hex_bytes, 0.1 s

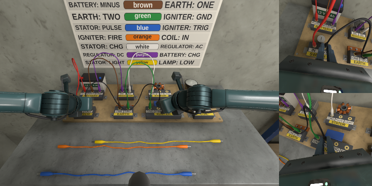R 89 394 397, -36 71 61, 86 0 51, 10. L -222 394 396, 0 71 71, 100 0 0, 10. Base. Head 0 40. Camera 468, 0 64 76, 100 0 0

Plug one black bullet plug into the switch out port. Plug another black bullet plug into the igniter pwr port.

7DF7FF81F800800800FFF7DE7FE821800800800FFF800800800800800
